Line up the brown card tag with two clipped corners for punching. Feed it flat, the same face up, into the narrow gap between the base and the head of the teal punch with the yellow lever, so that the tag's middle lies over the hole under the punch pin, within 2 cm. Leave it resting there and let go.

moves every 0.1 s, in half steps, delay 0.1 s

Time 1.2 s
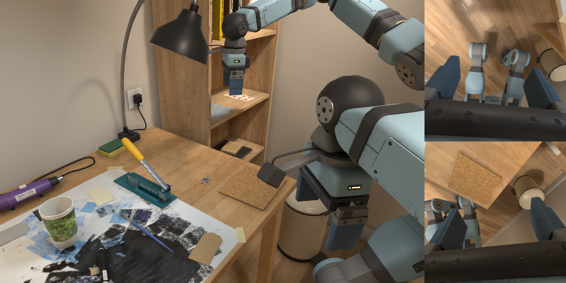C528 R515572474500600500485500599094e594499529 L543580335500600500485500599094e577549243

hold
R500500503
R501500508
R502500517499502502500
R503502528
R505504539499502504500
R509508547499504504500e535522527
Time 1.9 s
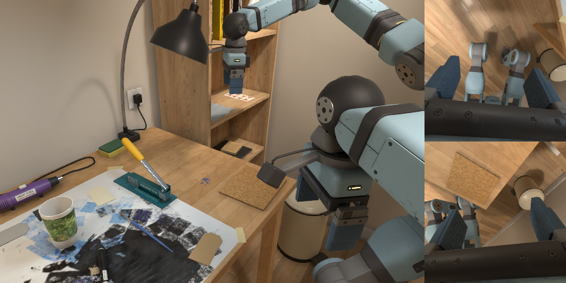C528 R516572480498600499486500599094e598502533 L543580335500600500485500599094e577549243

R511510554498504503500e539524528
R513516558496502505500e542538533
R516524561496502505500e547550537
R518532558495502503500e547560537
R518538552493500505500e542570533
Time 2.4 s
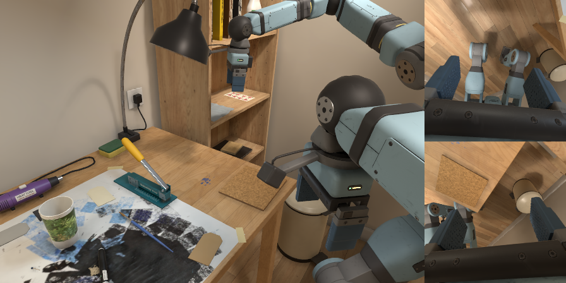C528 R519577494494600496489503599094e610514542 L543580335500600500485500599094e577549243

R518548542493498505500e544578532
R517558531492496504500
R513564516490492503500
R508570499489488504500e519604512
R502572481489486504500e509612505
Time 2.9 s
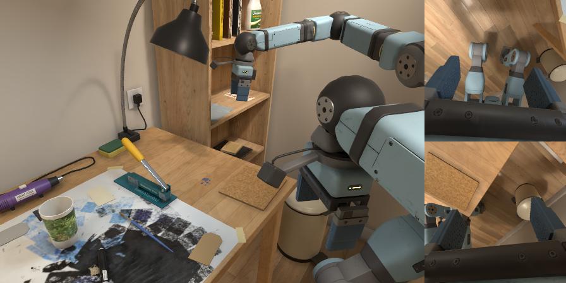C528 R523592503491599487484512598094e619540549 L543580335500600500485500599094e577549243

R494572459489482504500e494616495
R489572440489480504500e481614485
R480562418489476507500e469610475
R477556403491472508500e458602467
R472544389491470511500e447592458
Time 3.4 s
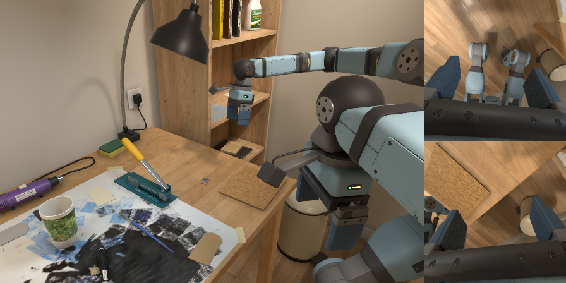C528 R520611487490596474464520591094e612571543 L543580335500600500485500599094e577549243

R470534380491468511500e440586450
R469522371493468512500e432576444
R471510368496468515500e429564439
R476498369498466516500e428550436
R479490371498466516500e428538436
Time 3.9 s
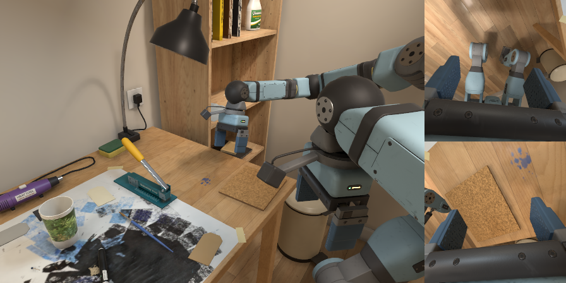C528 R512618452488593466435519574094e593591527 L543580335500600500485500599094e577549243

R483486380499470514500e431528438
R487480388500472516500e436520439
R492476397500474516500e442512444
R496478408502476514500e448506449
R497480424501480511500e456502455
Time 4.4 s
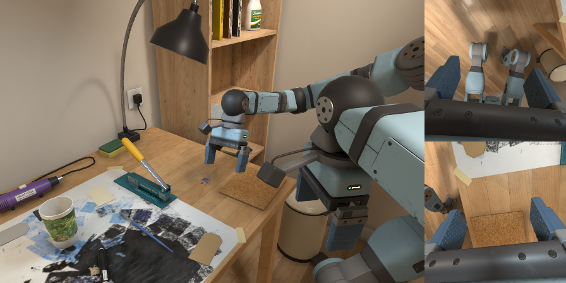C528 R509613420485591462415508552094e576596511 L543580335500600500485500599094e577549243

R498480438500484510500e466498463
R501484453501488508500e474498472
R502490468501492506500e482498481
R501494483500496503500
hold
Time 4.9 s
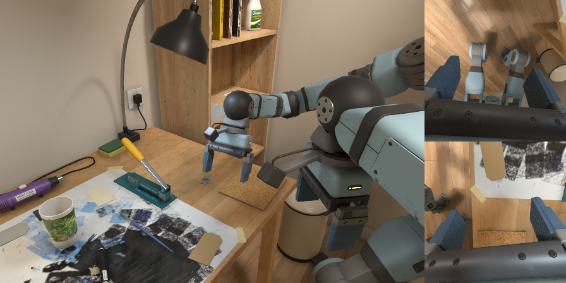C528 R508609406483591462409500541094e569595504 L543580335500600500485500599094e577549243

hold
hold
hold
R495510491500500500480
R489524479
R480542461
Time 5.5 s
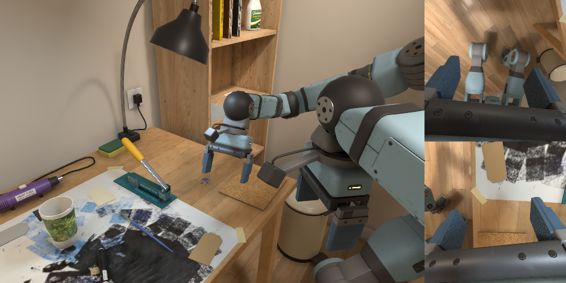C528 R507611404483591461409500541074e569597502 L543580335500600500485500599094e577549243

R474558449
R472572442
R474578446
R479582456
R483580466
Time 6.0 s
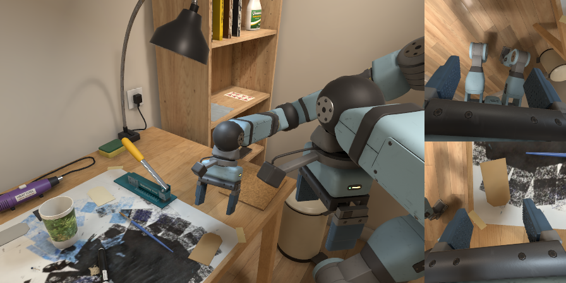C528 R501628391483591462409500541074e566605488 L543580335500600500485500599094e577549243

R489562479
R494540488
R497520495
hold
hold
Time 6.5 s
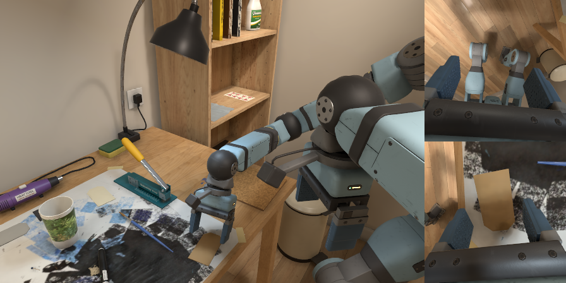C528 R499641386483591462409500541074e566608484 L543580335500600500485500599094e577549243

hold
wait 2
R500504500
R500506500
R502508501
R502510501
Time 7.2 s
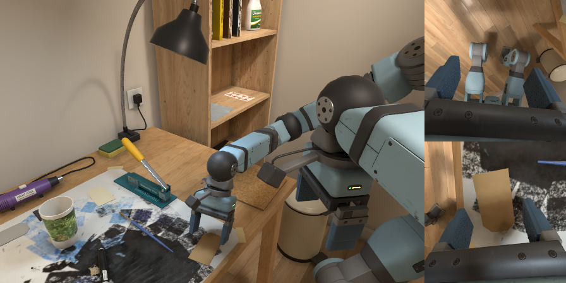C528 R499642386483591462409500541074e567609484 L543580335500600500485500599094e577549243

R500510500
R500508500
R500508500
R500510500
R500510500
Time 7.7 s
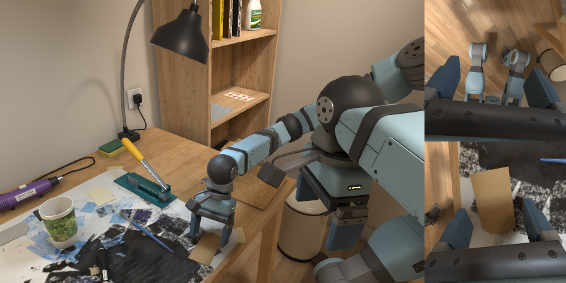C528 R499645386483591462409500541074e567609484 L543580335500600500485500599094e577549243

R502508501
R500508500
R500508500
R500508500
R500508500
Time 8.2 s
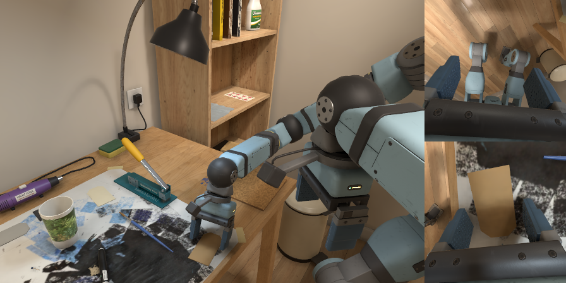C528 R499647386483591462409500541074e568610483 L543580335500600500485500599094e577549243

R500510500
R500514500
R500502500
hold
hold
hold
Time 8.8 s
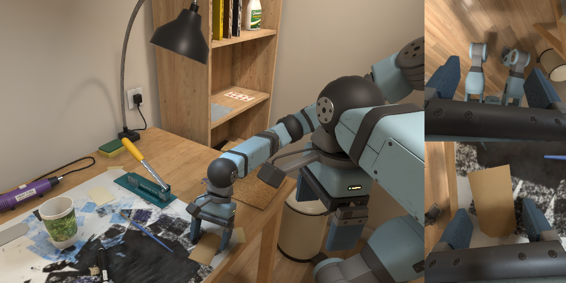C528 R499647386483591462409500541074e568610483 L543580335500600500485500599094e577549243

hold
hold
R500500500500500500479
hold
hold
hold
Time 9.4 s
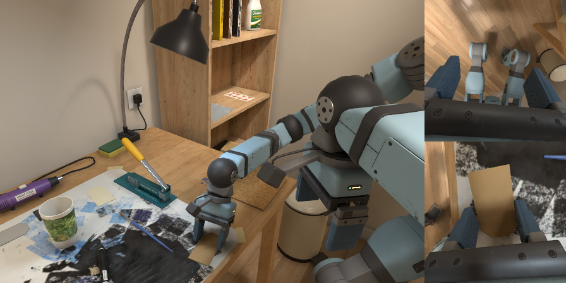C528 R499647386483591462409500541055e568610483 L543580335500600500485500599094e577549243

R500498500
R500492500
R498482499
R500472500
R500466500
R500468500
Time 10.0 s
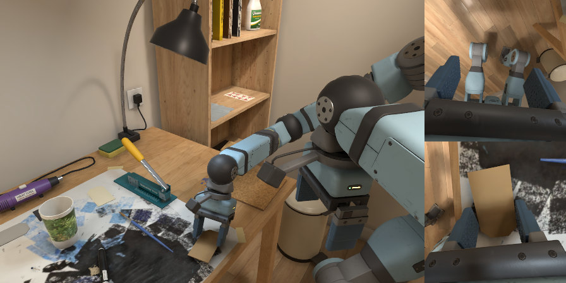C528 R499641386482591462409500541055e567608484 L543580335500600500485500599094e577549243

R500478500
R500490500500498500500
hold
hold
R499500502500506500500
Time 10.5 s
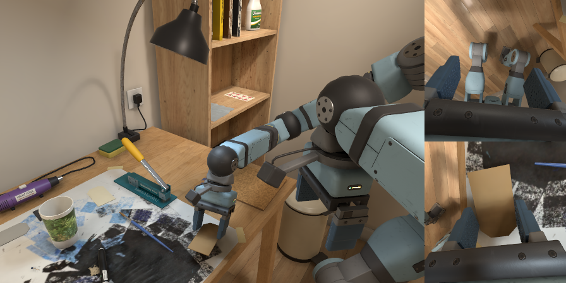C528 R499638386483591461409500541055e566607484 L543580335500600500485500599094e577549243

R496500505500514500500
R493500512500526500500
R489500517500536500500
R486500522500546500500
R486500524500552500500
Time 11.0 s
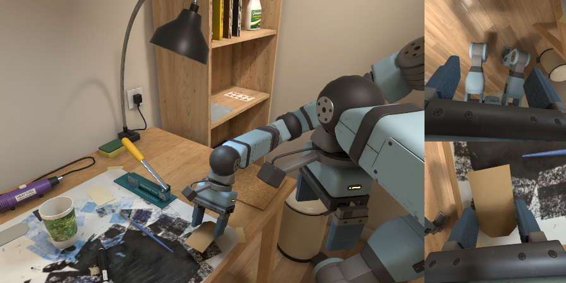C528 R496638390473591468424500565055e568609485 L543580335500600500485500599094e577549243

R487500526500554500500
R485500526500554500500
R486502527500554500500
R488502529500554500500
R488498529500554500500
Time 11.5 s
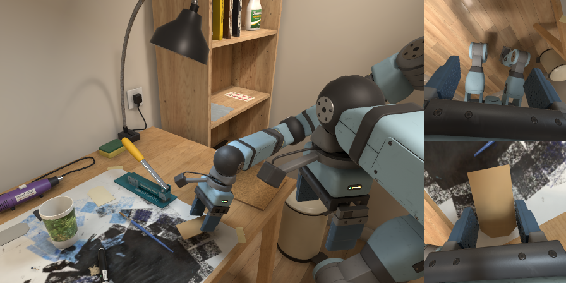C528 R493638397461591484461500592055e571613483 L543580335500600500485500599094e577549243

R489500527500554500500
R489500527500554500500
R491500528500554500500e499508482
R491500528500554500500e498506480
R491500528500554500500e497508478
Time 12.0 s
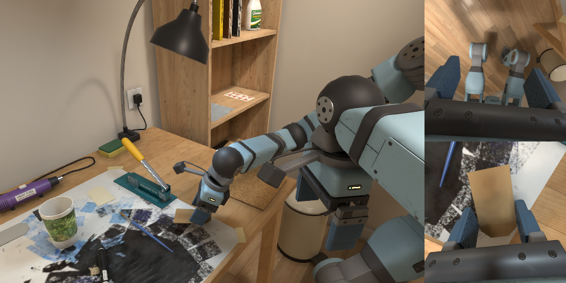C528 R489638406459591507518501598055e571616478 L543580335500600500485500599094e577549243

R493500528500554500500e499508476
R492504527500552500500
R482516529502542501500
R474530530503528500500
R475528526500514500500
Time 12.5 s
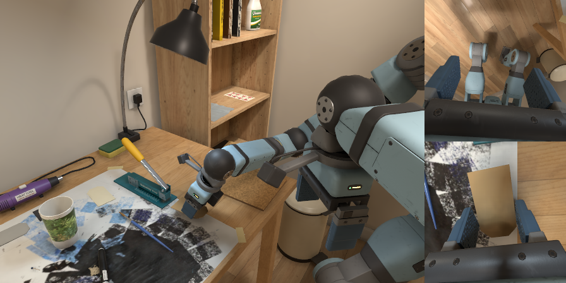C528 R485641414465591524557500582055e571618472 L543580335500600500485500599094e577549243

R483520515
R492510507500500500500
hold
hold
R495498503
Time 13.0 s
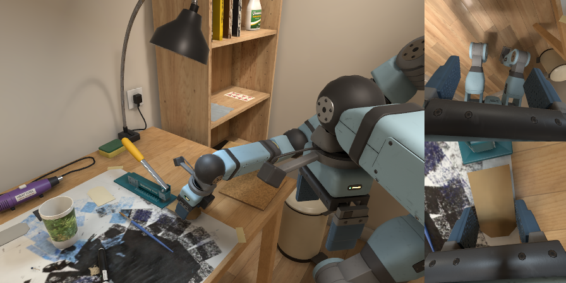C528 R483644416466591524559500581055e571618472 L543580335500600500485500599094e577549243

R488498509
R478498515
R470500522
R465500526
R463500527
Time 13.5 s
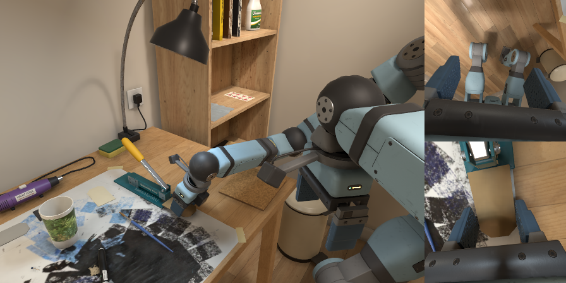C528 R477644420466591524559500581055e569616472 L543580335500600500485500599094e577549243

R463498527
R465498526
R469502524
R472504519
R479504514
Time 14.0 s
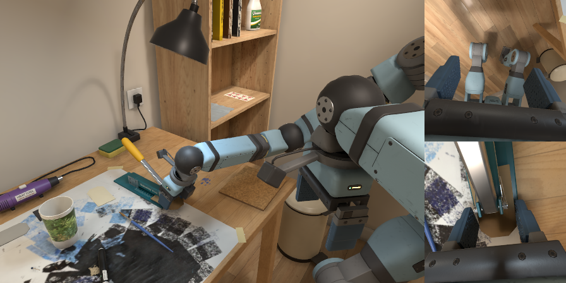C528 R467644427466591524559500581055e565613472 L543580335500600500485500599094e577549243

R487504510
R493504505
hold
R500500500
hold
R500500500500500500518
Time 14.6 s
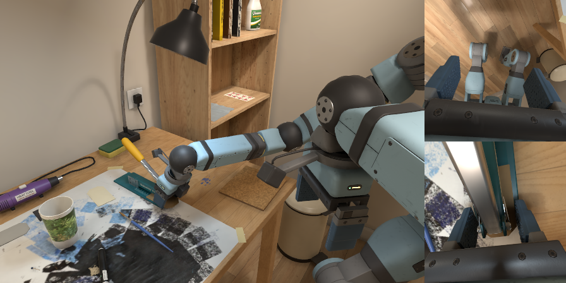C528 R465645428466591524559500581055e565612471 L543580335500600500485500599094e577549243

hold
R501500498503500500500
R509496495
R518488486500500500500e503500510
R534474476
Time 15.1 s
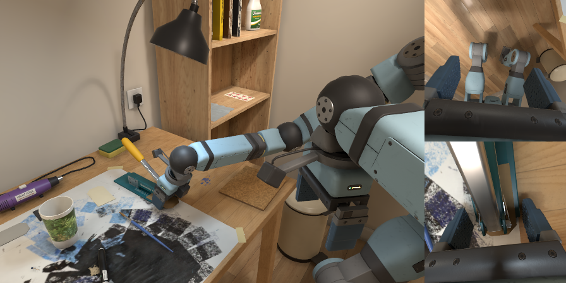C528 R466644427466590525559499581073e565612472 L543580335500600500485500599094e577549243

R546462467500500500520
R550450463
R550444463
R547442466
R543446468
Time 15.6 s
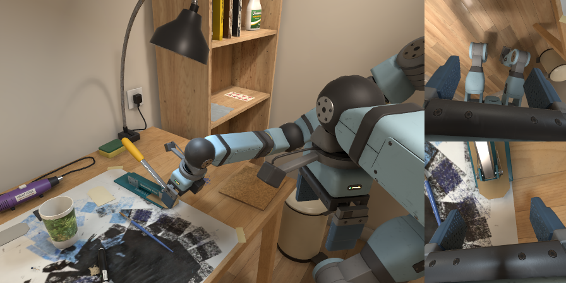C528 R479632418465590525559500581093e567614473 L543580335500600500485500599094e577549243

R531460476
R520476485
R508488493
hold
R500500500
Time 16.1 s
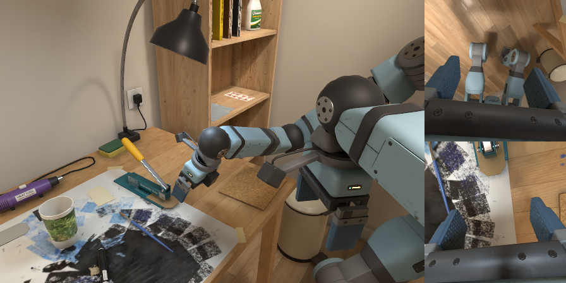C528 R485624414466590525559500581093e566614472 L543580335500600500485500599094e577549243

hold
hold
hold
hold
hold
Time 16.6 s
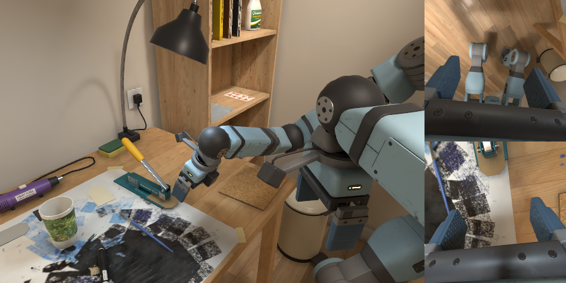C528 R485624414466590525559500581093e566614471 L543580335500600500485500599094e577549243

hold
hold
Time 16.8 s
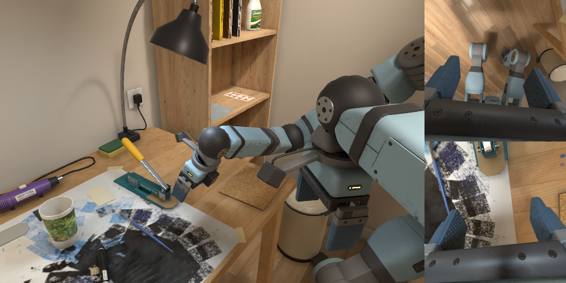C528 R485624414466590525559500581093e566614471 L543580335500600500485500599094e577549243

hold
hold
hold
hold
hold
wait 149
done
